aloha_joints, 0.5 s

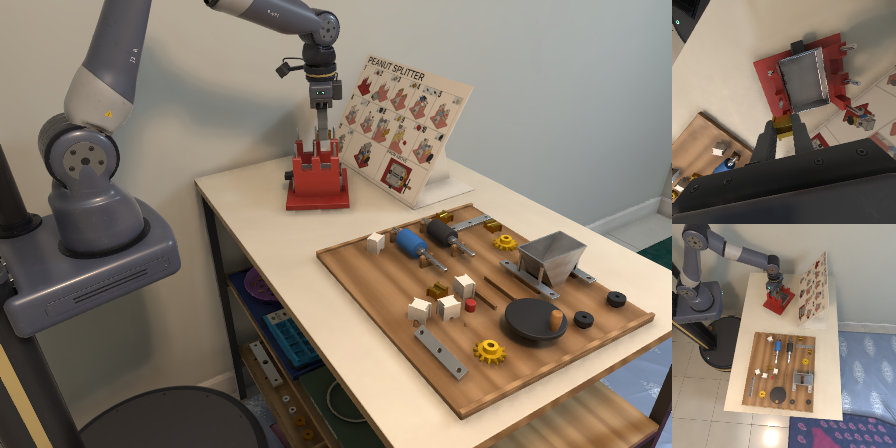R joints 7 38 77 0 65 -148, 552 -56 1022, 0 1 -100, 63 77 1, 23. Torso joints 550. Base. Camera -117 -911 1423, 54 67 -51, 76 -65 -3
[0.118, 0.658, 1.336, 0.007, 1.142, -2.576, 0.20, 0.550, 0.000, 0.000, 0.000]

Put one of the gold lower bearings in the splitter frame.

[0.114, 0.708, 1.345, 0.004, 1.096, -2.571, 0.00, 0.550, 0.000, 0.000, 0.000]
